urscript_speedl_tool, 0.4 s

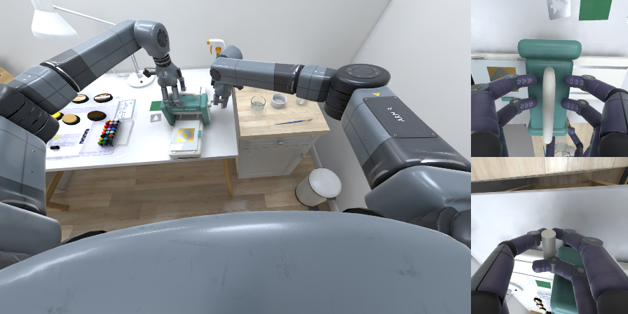R -91 598 664, -27 95 19, 3 20 -98, 2, tips 22 -10 176, 22 12 176, -22 -19 142, -22 -98 172. L -271 526 597, 0 100 0, -3 0 100, 40, tips 22 30 156, 22 -30 156, -22 -30 156, -22 30 156. Camera 1560, 0 88 48, 100 0 0

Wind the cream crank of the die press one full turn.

speedl(in_tool([0.013, 0.134, 0.049, 0.00, 0.00, 0.00]), a=5) # right
rq_move(249) # right
set_thumb([0.000, -0.013, -0.001]) # right
set_index([0.000, 0.000, 0.000]) # right
set_middle([0.000, 0.007, 0.014]) # right
set_ring([0.000, 0.000, 0.000]) # right
speedl(in_tool([0.000, 0.000, 0.000, 0.00, 0.00, 0.00]), a=5) # left
rq_move(184) # left
set_thumb([0.000, 0.000, 0.000]) # left
set_index([0.000, 0.000, 0.000]) # left
set_middle([0.000, 0.000, 0.000]) # left
set_ring([0.000, -0.003, 0.000]) # left
